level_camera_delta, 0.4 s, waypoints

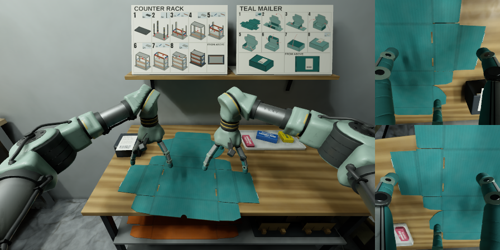R 138 429 449, 0 100 0, -82 0 58, 142, tips 0 -82 147, 71 41 147, -71 41 147. L -131 430 475, 0 100 0, -91 0 -42, 142, tips 0 82 147, 71 -41 147, -71 -41 147. Base. Head 0 31. Camera 558, 0 52 86, 100 0 0

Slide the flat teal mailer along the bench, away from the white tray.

R500536501 L500537501500500500500 B500500500 E501501
